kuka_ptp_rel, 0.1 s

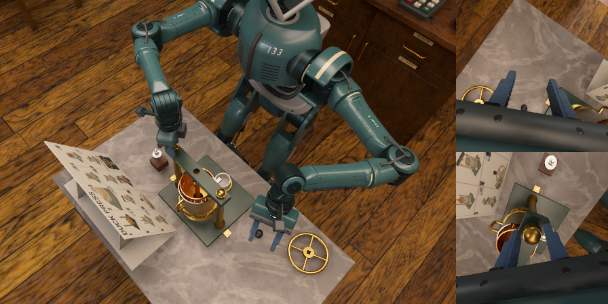R joints 95 7 -82 73 -88 99 119, 495 18 273, 0 1 -100, -79 -61 0, 38. L joints 91 74 -83 109 -112 81 57, 509 404 271, 47 18 -86, 36 -93 0, 50. Torso joints 400. Base. Camera 782 502 1178, -38 -34 -86, -72 70 4

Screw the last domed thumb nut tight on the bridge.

R: PTP_REL {A1 0.03, A2 -0.10, A3 -0.02, A4 -0.11, A5 -0.07, A6 0.21, A7 -11.24}
